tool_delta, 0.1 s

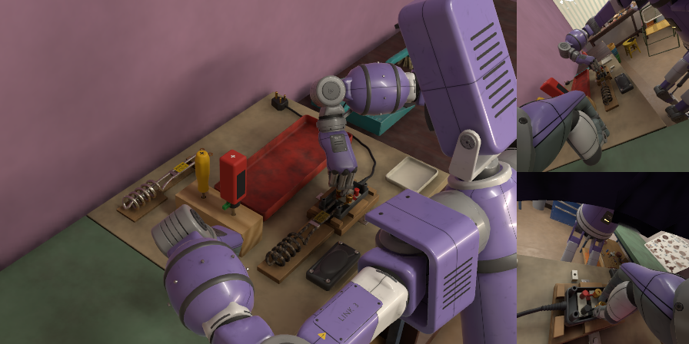R 210 1021 1168, 0 100 -1, 24 -1 -97, 1, tips 16 36 124, 17 59 125, 7 45 63, -10 44 55. L -38 945 829, 0 100 0, -49 0 -87, 0, tips 21 -44 80, 17 -46 124, 6 -44 75, -10 -40 66. Base. Camera 1926, 1 64 77, 100 -2 0

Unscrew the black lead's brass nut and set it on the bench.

R499499500500500530499t500499500i500501500m500500500r500500500 L500500500500500500500t500500499i499499501m500500501r500500501
